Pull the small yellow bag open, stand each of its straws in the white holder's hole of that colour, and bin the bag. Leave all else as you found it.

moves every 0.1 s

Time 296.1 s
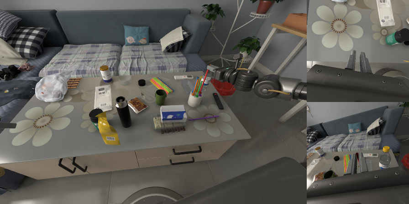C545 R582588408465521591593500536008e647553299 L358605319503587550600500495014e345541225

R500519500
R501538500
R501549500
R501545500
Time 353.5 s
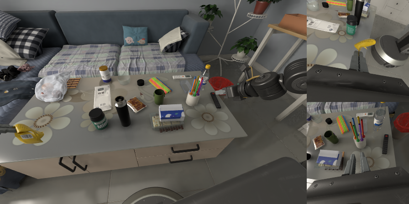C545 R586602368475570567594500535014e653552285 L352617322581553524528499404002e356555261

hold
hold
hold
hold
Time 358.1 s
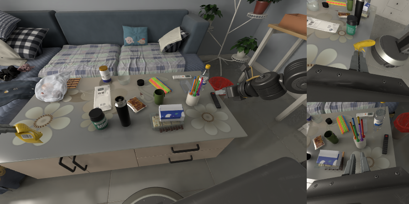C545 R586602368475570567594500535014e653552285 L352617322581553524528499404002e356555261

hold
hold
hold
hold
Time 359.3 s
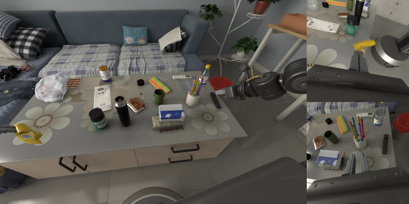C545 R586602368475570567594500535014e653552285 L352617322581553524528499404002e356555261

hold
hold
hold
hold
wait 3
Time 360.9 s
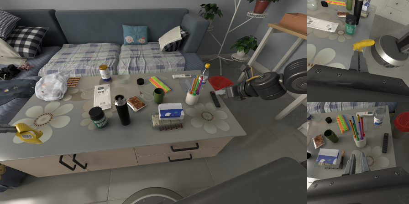C546 R586602368475571566594500535014e653552285 L352618321581553523528499404002e356555261

B454500500
B451500500
B456500500
B470500500
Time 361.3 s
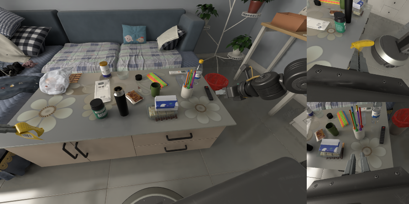C545 R586602368475570567594500535014e652552287 L352617322581553524528499404002e355555263

L499501502500500500500 B486500500
hold
L500502502
hold
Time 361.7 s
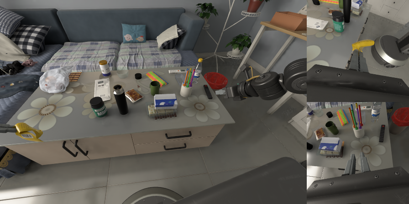C545 R586602368475570567594500535014e653552284 L352617322581553524528499404002e356555260

hold
hold
hold
hold
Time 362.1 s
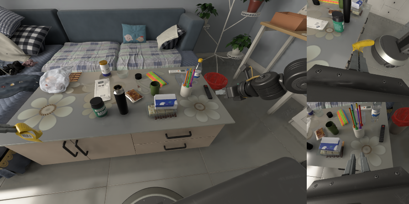C545 R586602368475570567594500535014e653552285 L352617322581553524528500404002e356555260

hold
hold
hold
hold
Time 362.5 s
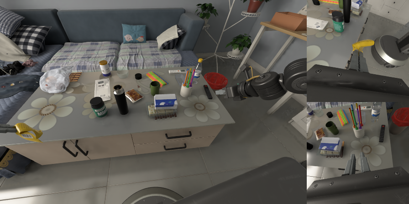C545 R586602368475570567594500535014e653552285 L352617322581553524528500404002e356555261

hold
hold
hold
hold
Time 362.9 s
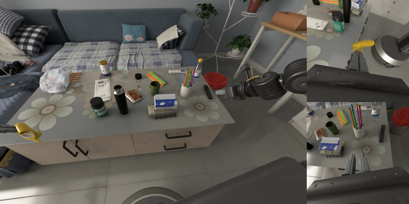C545 R586602368475570567594500535014e653552285 L352617322581553524528500404002e356555261

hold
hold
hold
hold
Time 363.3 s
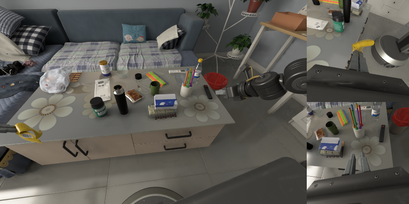C545 R586602368475570567594500535014e653552285 L352617322581553524528500404002e356555261

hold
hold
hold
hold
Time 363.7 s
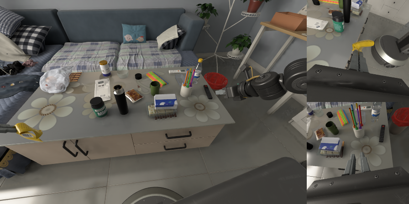C545 R586602368475570567594500535014e653552285 L352617322581553524528500404002e356555261

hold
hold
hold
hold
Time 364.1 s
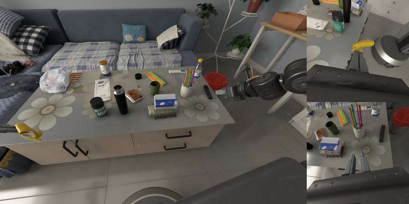C545 R586602368475570567594500535014e653552285 L352617322581553524528500404002e356555261

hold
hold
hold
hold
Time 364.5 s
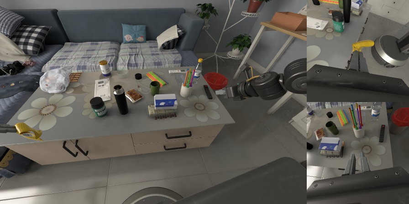C545 R586602368475570567594500535014e653552285 L352617322581553524528500404002e356555261

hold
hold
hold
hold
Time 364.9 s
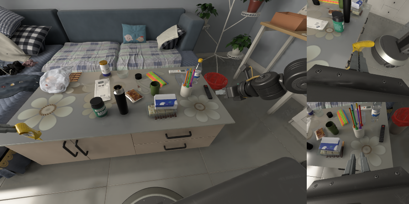C545 R586602368475570567594500535014e653552285 L352617322581553524528500404002e356555261

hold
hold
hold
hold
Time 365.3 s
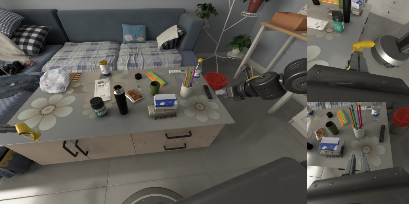C545 R586602368475570567594500535014e653552285 L352617322581553524528500404002e356555261

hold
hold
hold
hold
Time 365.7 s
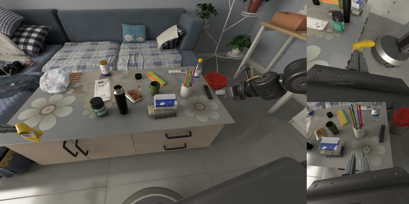C545 R586602368475570567594500535014e653552285 L352617322581553524528500404002e356555261

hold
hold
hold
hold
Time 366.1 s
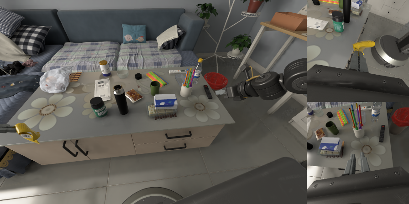C545 R586602368475570567594500535014e653552285 L352617322581553524528500404002e356555261

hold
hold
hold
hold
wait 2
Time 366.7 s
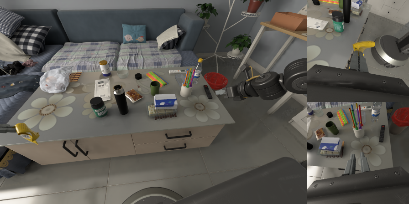C545 R586602368475570567594500535014e653552285 L352617322581553524528500404002e356555261

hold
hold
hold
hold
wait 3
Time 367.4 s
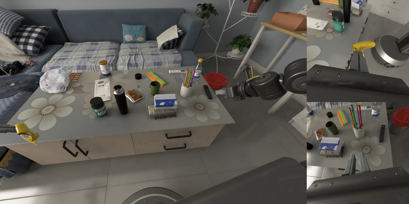C545 R586602368475570567594500535014e653552285 L352617322581553524528500404002e356555261

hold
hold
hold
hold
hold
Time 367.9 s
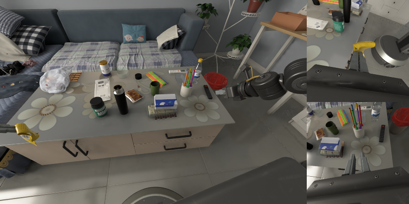C545 R586602368475570567594500535014e653552285 L352617322581553524528500404002e356555261

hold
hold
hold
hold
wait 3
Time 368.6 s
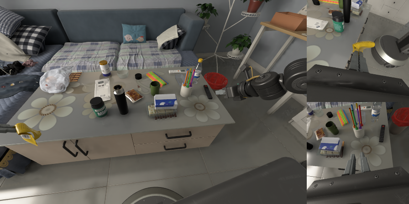C545 R586602368475570567594500535014e653552285 L352617322581553524528500404002e356555261

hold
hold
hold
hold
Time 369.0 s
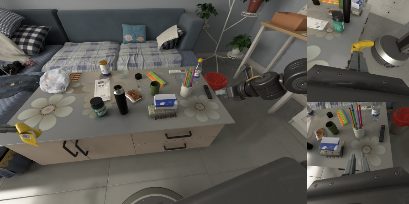C545 R586602368475570567594500535014e653552285 L352617322581553524528500404002e356555261

R498499501500499501516 L502499501
R486495509502494503500 L515493505
R473492517504489506500 L529485508500501500500
R466490522505486507500 L536481510500502500500
